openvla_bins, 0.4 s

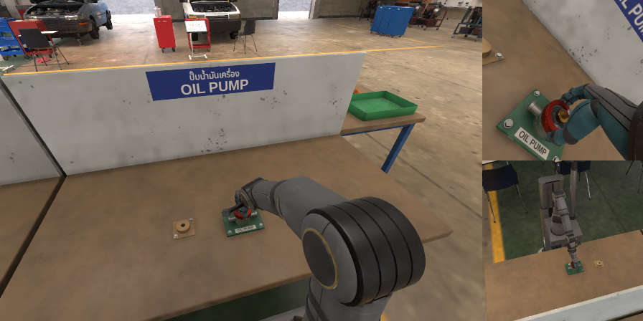R 3 166 717, 0 79 62, -21 -60 77, 52, tips 9 8 104, 21 71 105, 6 73 105. Base. Camera 1435, 0 -78 -62

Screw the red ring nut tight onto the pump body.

127 128 128 129 128 128 116 131 129 128 128 128 128 128 128 128 128 128 128
